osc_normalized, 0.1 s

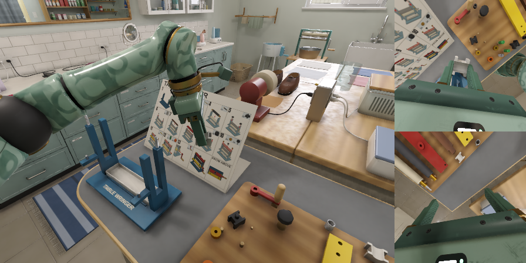R 500 -462 288, -1 0 -100, 87 50 -1, 110. L 569 58 253, 2 -26 -97, -100 -8 1, 31. Base. Head 8 33. Camera 185 13 519, 83 12 -55, 15 -99 0

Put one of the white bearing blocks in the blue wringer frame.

[0.000, 0.000, 0.000, 0.000, 0.000, 0.000, -1.00, 0.047, 0.140, 0.015, -0.003, 0.004, 0.100, 1.00, 0.000, 0.000, 0.000, 0.000, 0.000]
